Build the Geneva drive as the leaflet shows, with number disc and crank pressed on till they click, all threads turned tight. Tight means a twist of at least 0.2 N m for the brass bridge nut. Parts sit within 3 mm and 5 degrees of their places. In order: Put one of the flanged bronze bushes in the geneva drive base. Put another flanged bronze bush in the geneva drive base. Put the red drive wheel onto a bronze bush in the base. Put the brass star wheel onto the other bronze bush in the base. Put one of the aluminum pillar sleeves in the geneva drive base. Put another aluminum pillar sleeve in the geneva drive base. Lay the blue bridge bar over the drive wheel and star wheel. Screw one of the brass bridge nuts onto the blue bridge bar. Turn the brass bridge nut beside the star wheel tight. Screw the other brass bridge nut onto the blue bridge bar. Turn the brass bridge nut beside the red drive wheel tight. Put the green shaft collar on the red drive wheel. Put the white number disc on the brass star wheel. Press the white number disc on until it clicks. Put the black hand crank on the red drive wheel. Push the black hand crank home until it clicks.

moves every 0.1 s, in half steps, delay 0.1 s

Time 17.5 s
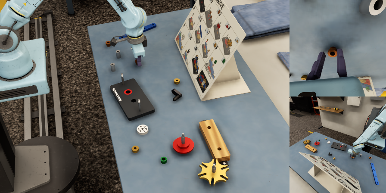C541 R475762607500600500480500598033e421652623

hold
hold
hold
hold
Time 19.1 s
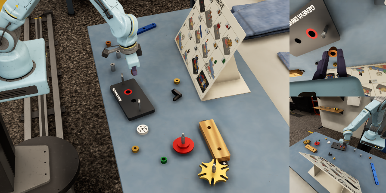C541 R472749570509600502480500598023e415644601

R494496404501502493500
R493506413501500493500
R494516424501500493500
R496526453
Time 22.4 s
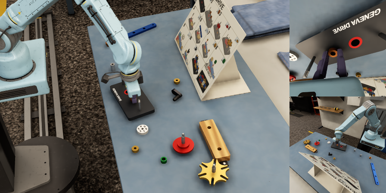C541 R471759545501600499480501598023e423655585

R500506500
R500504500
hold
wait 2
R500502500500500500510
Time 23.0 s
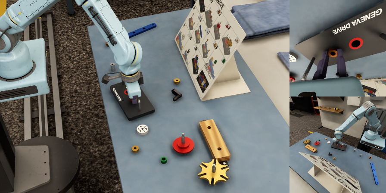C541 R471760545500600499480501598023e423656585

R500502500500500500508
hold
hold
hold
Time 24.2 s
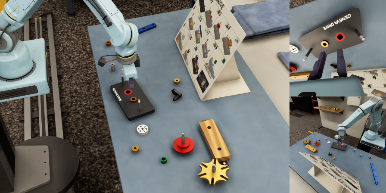C541 R468744556501600499481501598031e415644595

R465480626
R463494627
R461500623
R462500625
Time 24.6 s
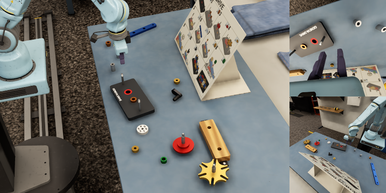C541 R460738583500600499481501598031e403635610

R463500627
R463502627
R462502625e463492559
R462508625
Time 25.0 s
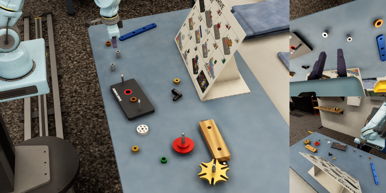C541 R452739611500600499481501598031e394630622

R463526622
R465544612
R474556589
R484560556
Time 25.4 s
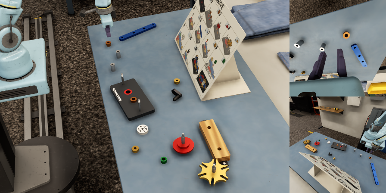C541 R444744637500600500481501598031e390632635

R493546523
R498530505
R500514500
hold
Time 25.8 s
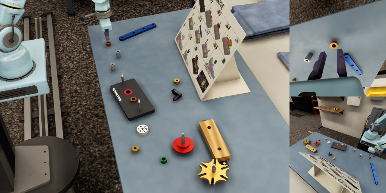C541 R442754645500600500481500598031e394636641

R500500500
hold
hold
R500502500
R503518501
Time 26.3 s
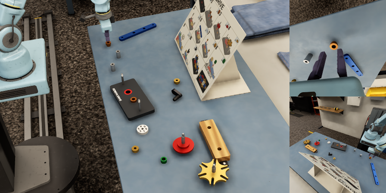C541 R442755645500600500481500598031e395637641

R503534503
R503536501
R501528497
R499516498
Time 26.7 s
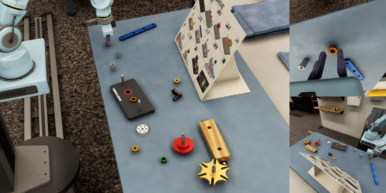C541 R442761645500600500481500598031e399640642

hold
R500500500
hold
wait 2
R500500500500500500469
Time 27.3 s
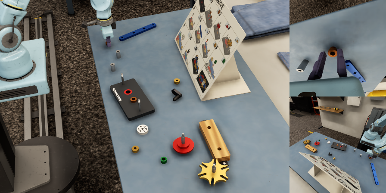C541 R442762645500600500481500598031e400641642

hold
hold
hold
hold
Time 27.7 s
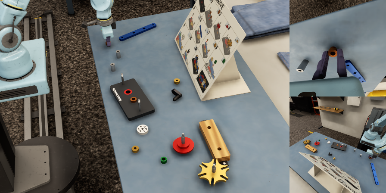C541 R442762645500600500481500598023e400641642

hold
R503488501
R505466502
R519450507
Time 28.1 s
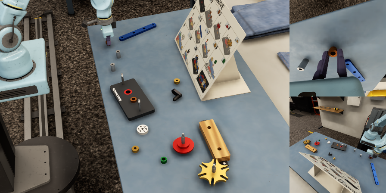C541 R443760645500600500481500598022e400641642

R540442515
R548448518
R540462515
R526478510
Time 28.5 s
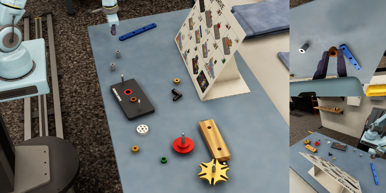C541 R450749648500600500481500598022e396638642

R511490506
hold
hold
hold
B500500497
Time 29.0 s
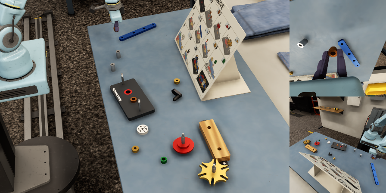C541 R453747649500600500481500598022e396638642

B500500490
B500500479
B500500467
B500500457
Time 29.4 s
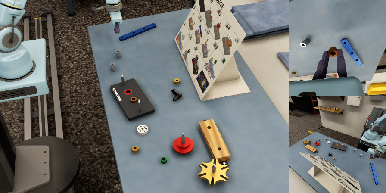C541 R454747645500600500484500599022e397638640

B500500447
B500500440
B500500434
B500500428
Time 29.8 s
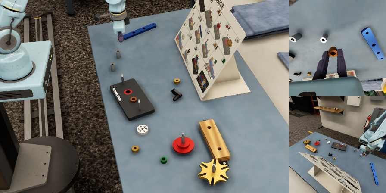C541 R459747625500600500499500600022e402638629

B500500425
B500500424
R500500500 B500500424
B500500423
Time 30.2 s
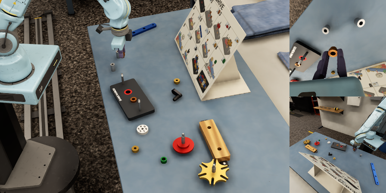C541 R461747596500600500522500598022e406638612

B500500428
B500500432
B500500439
B500500448
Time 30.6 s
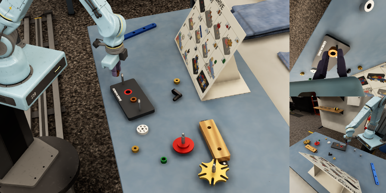C541 R457747567500600500543500590022e407638595

B500500457
B500500467
B500500478
B500500489
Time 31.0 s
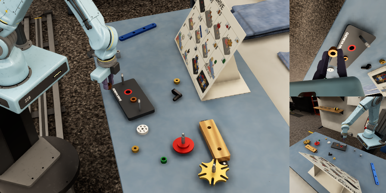C541 R451747550500600500555500583022e405638585

hold
hold
hold
hold
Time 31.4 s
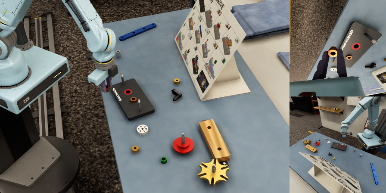C541 R450747548500600500557500582022e405638584

R510502507499484498500
R522504514498466495500
R539508522495444489500
R552512531495426485500
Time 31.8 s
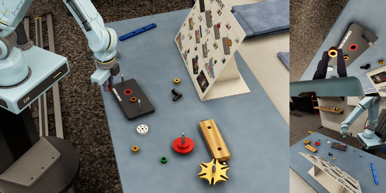C541 R452747549502600499546500589022e405638583

R553514535497424484500
R550514532500428485500
R531522521501450488500
R516528510501476493500
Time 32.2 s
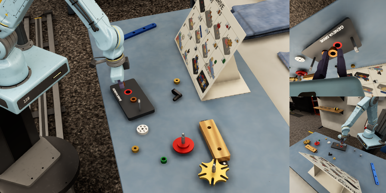C541 R463750556513599501492500600022e406639578

R506518504501492497500
hold
hold
hold
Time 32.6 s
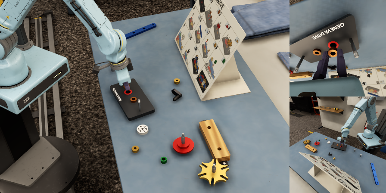C541 R465754558516599503480500598022e408642575

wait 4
R500502500
R500506500
R500510500
R502510499
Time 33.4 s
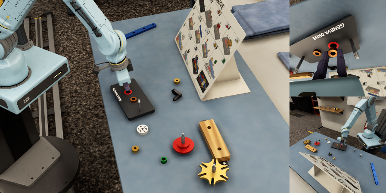C541 R465755558516599503481500598022e408642575

R502510499
R502510499
R500510500498500501500
R500508500499500503500
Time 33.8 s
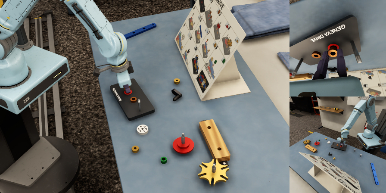C541 R465757557515599503481500598022e409643574

R500504500500500504500
R499502498
R498502501499500503500
R498502501499500507500
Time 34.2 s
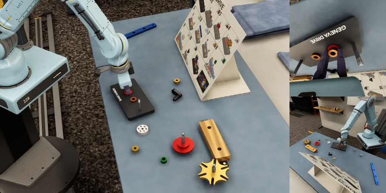C541 R465758557513599502481500598022e411644575

R500502500498500510500
R500504500497500512500
R502504499496500515500
R502506499498500514500
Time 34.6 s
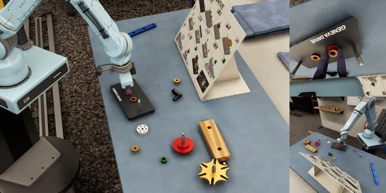C541 R466759558505600500481501598022e413646578

R500504500
R500504500499500503500
R500506500
R500506500
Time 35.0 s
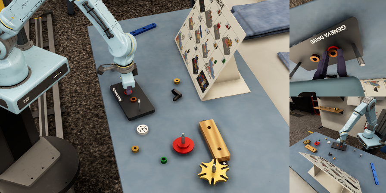C541 R466760558500600499481501598022e416648579

hold
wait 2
R500502500500500500510
R500502500500500500509
hold
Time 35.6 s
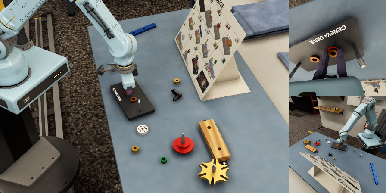C541 R466760558500600499481501598024e416648580

hold
R500498500
R501494502
R501478502500502500500
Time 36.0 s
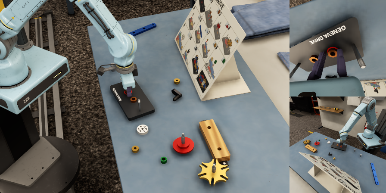C541 R466760558500600499481501598032e416648580

R502454499500504500500
R504432485500520504500
R511418466500544509500
R518422452501564513500
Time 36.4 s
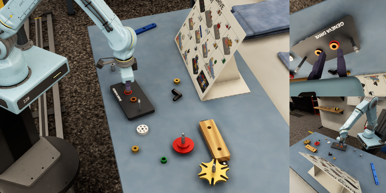C541 R466751556498600499488501599032e412644581

R521438444502578514500e519518498
R522464442505584515500e534536487
R526484440507586516500e542548472
R524494436511586515500
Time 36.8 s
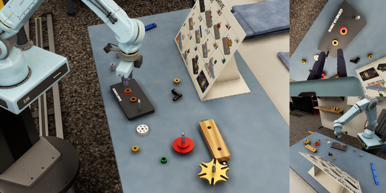C541 R470737545489599505542500591032e415647581

R524498441512584512500
R526496440513586509500
R528496441514584507500
R528494441515586504500
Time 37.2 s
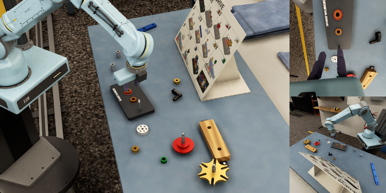C541 R476736532489597521589500546032e422658570

R528494441516586501500
R530494440517584499500
R533496437516586497500
R532494435515586493500
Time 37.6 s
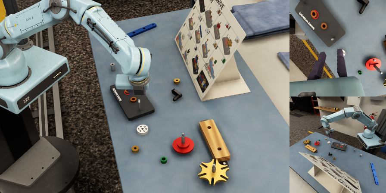C541 R482734519506593535598500482032e424668558

R532494435514586492500e500518480
R531494433512586488500e503512492
R531494433509584487500
R530494431507586486500
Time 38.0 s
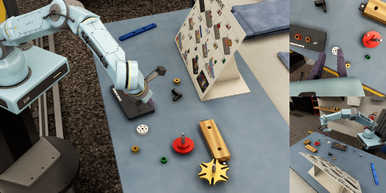C541 R489733505535588532567501426032e425672553

R531494429504588485500
R530500431501580484500
R527510437500570485500
R523522454498554490500
